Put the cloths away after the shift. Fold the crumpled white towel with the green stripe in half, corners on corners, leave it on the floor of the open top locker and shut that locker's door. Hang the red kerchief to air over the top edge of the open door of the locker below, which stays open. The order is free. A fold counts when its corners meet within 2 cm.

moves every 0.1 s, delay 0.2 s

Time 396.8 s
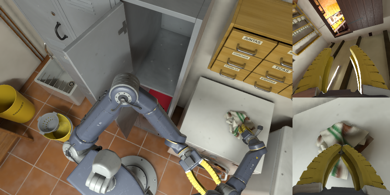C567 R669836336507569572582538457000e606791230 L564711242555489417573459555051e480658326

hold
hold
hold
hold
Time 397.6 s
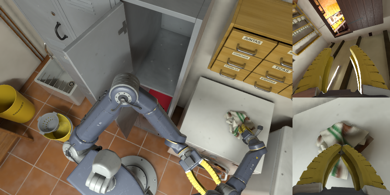C567 R669836336507569572582538457000e606791230 L564711242555489417573459555051e480658326

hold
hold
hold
R501497499 L501502502500498501500
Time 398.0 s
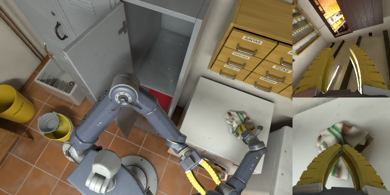C567 R669836336507569572582538457000e606791230 L564711242555489417573459555051e480658326

R502493498 L502503504499497502500
R503488496 L502506507499495503500
R503483495 L503509510499492504500
R501475493501498499500 L503512513499490505500
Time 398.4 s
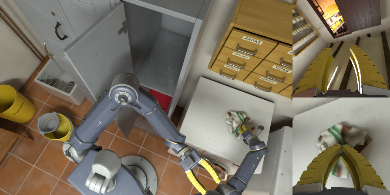C567 R670833335507569572582537457000e607790229 L565712244559489420572462558051e480658326

R497467493501496497500 L504514516499489506500e498497497
R491460493501495496500 L504516517498488506500e500498496
R485456494502493495500 L504516517498488506500e501499497
R482453494502491494500 L504516518498489505500
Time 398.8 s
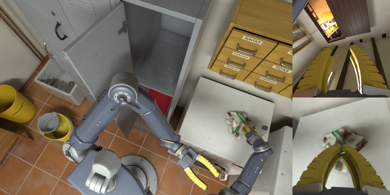C567 R668820332506568573585535461000e610785222 L567718250571493430565468569051e479657326

R480451495502490493500 L504516519498489505500e502506508
R479450495503490493500 L503517519498489505500e503510514
R478451495503490493500 L502518519497489506500
R479450495503490493500e505485489 L503519520497489505500
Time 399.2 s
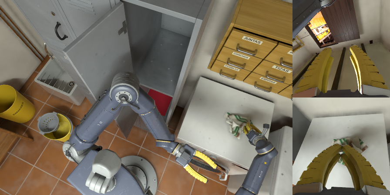C567 R660800330504565576593527473000e613779214 L568725258582497443555475580051e480660329

R479449495503490494500 L503519521498489505500
R480450494503491494500 L503519522498489505500e505510510
R480450493502492495500 L503519522498489505500e504514516
R481449492502493496500 L503520523498488505500e505514514
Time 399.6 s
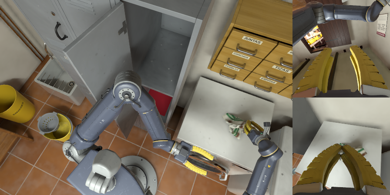C567 R651779328500562579597518486000e615772209 L570733267590501456543482588051e482663332

R481449491503494497500 L503520524498488505500e505509507
R482449490503494497500 L502520524498489505500e505507503
R482450491502494497500 L502521525498489505500e505513511
R482450491502495497500 L503521526497488505500e505519519
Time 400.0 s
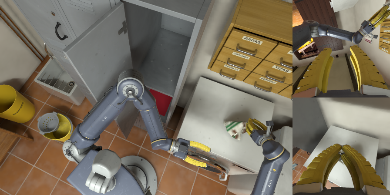C567 R643757324497559581599512496000e617763206 L571741277596507472529487595051e484668336

R482450490503495497500 L503521527497487505500e505518515
R482449490503495497500 L503522528498488505500
R482449490503494497500 L503523528498488506500
R482450491503494497500 L502523530497487505500e504521517
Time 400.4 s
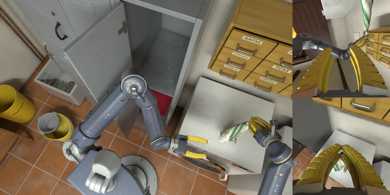C567 R636736320494556582600507503000e619754205 L572751288598514488513492599051e487676343

R482451491502495497500 L502522529497487505500e503525521
R484455492502496497500 L502521527496488505500e503520514
R486462493502496497500 L502517523497490504500e503511506
R490473494502497498500 L501513517498493503500e503507503
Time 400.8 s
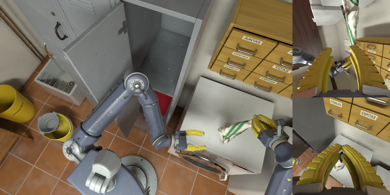C567 R628715316490554583599502510000e620744207 L573760301598521505496498600051e488684349

R494483498501498499500 L500509512499495502500e502504501
R497492499 L500504506e501502500
L500501501500499500500e501501499
hold
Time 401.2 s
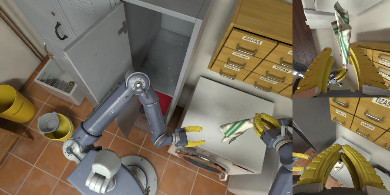C567 R625707315489553584599500513000e620740209 L573764306596524512488499599051e489686350

hold
hold
hold
hold
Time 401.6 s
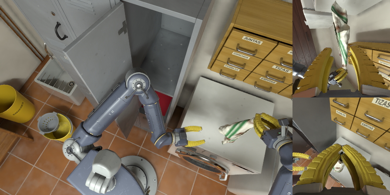C567 R625707315489553584599500513000e620740209 L573764306596524512488499599051e489686350

R500499500
hold
hold
hold
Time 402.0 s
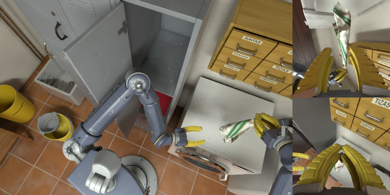C567 R625707315489553584599500513000e620740209 L573764306596524512488499599051e489686350

hold
hold
hold
hold
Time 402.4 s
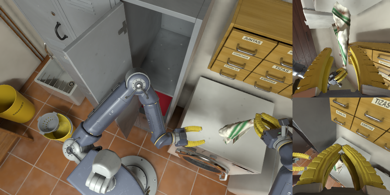C567 R625707315489553584599500513000e620740209 L573764306596524512488499599051e489686350

hold
hold
hold
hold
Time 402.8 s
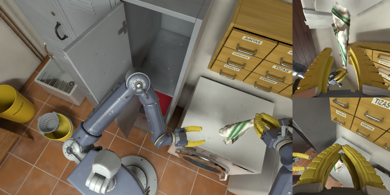C567 R625707315489553584599500513000e620740209 L573764306596524512488499599051e489686350

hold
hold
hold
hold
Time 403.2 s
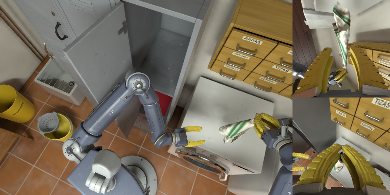C567 R625707315489553584599500513000e620740209 L573764306596524512488499599051e489686350

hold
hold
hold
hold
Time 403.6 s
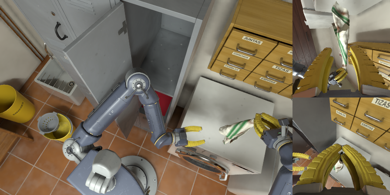C567 R625707315489553584599500513000e620740209 L573764306596524512488499599051e489686350

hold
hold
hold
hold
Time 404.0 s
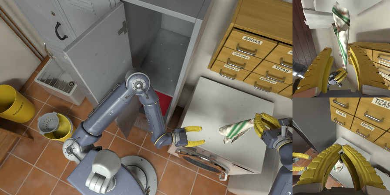C567 R625707315489553584599500513000e620740209 L573764306596524512488499599051e489686350

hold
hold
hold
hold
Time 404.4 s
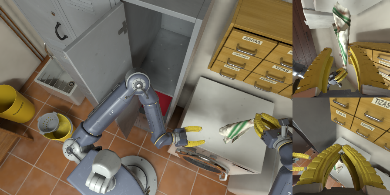C567 R625707315489553584599500513000e620740209 L573764306596524512488499599051e489686350

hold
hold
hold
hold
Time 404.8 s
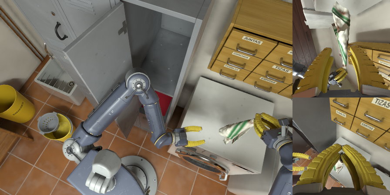C567 R625707315489553584599500513000e620740209 L573764306596524512488499599051e489686350

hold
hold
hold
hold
